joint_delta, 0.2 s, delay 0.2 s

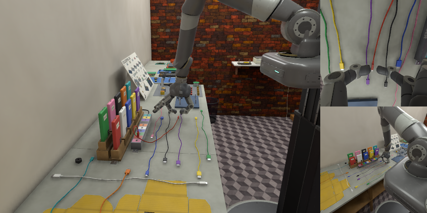R joints 17 60 -24 106 -111 -29 107, 479 -305 837, 7 -1 -100, 99 -12 7, 13, tips 0 -19 158, 30 125 157, 0 17 161, -30 125 157. Torso joints 905. Base. Camera 583 951 1338, 0 -94 -34, -100 1 -1

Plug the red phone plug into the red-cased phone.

R508532521477505520494499t500500500i500501500m500500500r500501500 B500500500
